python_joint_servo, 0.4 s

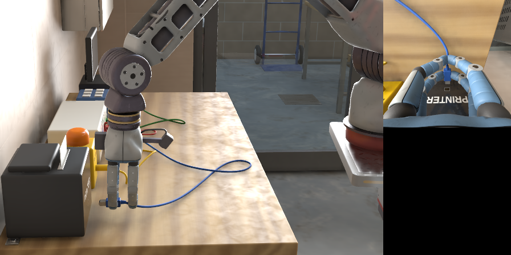R joints -32 47 87 -1 44 -67, 841 335 42, 3 1 -100, -15 99 0, 0, tips 19 -3 146, 18 6 147, -18 13 146, -18 -12 145. Torso joints 387. Base. Camera 635 1332 536, 7 -94 -32, -100 -8 1
arm.servo_j([-0.551, 0.822, 1.518, -0.014, 0.768, -1.164])
arm.gripper.move(0.000)
arm.move_thumb(0.019, -0.003, 0.146)
arm.move_index(0.018, 0.006, 0.147)
arm.move_middle(-0.018, 0.013, 0.146)
arm.move_ring(-0.018, -0.012, 0.145)
torso.move(0.387)
base.move(0.000, 0.000, 0.000)

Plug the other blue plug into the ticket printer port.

arm.servo_j([-0.548, 0.829, 1.511, -0.036, 0.740, -1.151])
arm.move_thumb(0.019, 0.033, 0.118)
arm.move_index(0.018, -0.044, 0.102)
arm.move_middle(-0.018, -0.035, 0.107)
arm.move_ring(-0.018, 0.035, 0.107)
